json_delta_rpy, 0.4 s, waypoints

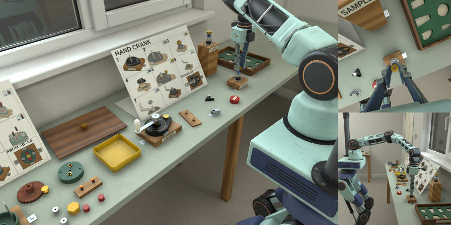R 544 -383 846, -1 0 -100, -9 -100 0, 24. Camera -155 601 1418, 64 -50 -58, -64 -77 -3

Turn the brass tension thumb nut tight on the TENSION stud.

{"arm": {"position": {"x": 0.1, "y": -0.7, "z": 2.1}, "rotation": {"roll": -0.7, "pitch": -0.1, "yaw": 1.6}, "grip": 0.28}}
